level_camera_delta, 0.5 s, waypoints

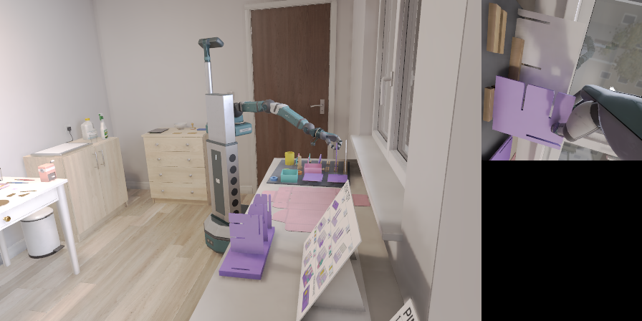R 556 513 1963, 10 47 -88, 99 -17 3, 3, tips 15 37 124, 21 56 125, 4 54 125. Base. Camera 669, -1 28 96, 100 5 0

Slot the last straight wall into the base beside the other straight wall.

R501500501500500500497t501520493i499491496m500495497 B500500500
